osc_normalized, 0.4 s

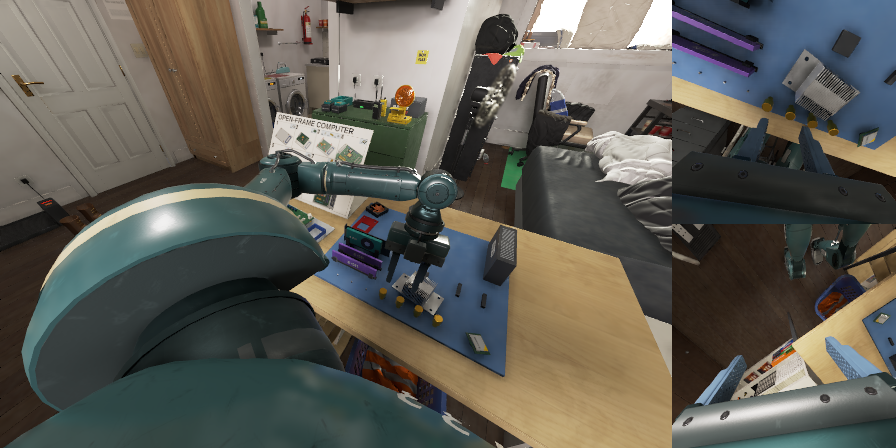R 329 -268 295, 1 1 -100, 0 100 1, 110. L 357 240 90, -26 -11 -96, 54 -84 -5, 44. Base. Head 57 40. Camera 76 71 496, 42 64 -64, 84 -54 0

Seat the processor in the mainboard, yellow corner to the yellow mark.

[0.000, 0.000, 0.000, 0.000, 0.000, 0.000, -1.00, 0.128, -0.294, -0.012, -0.003, 0.038, -0.474, 0.21, 0.000, 0.000, 0.000, 0.000, 0.000]
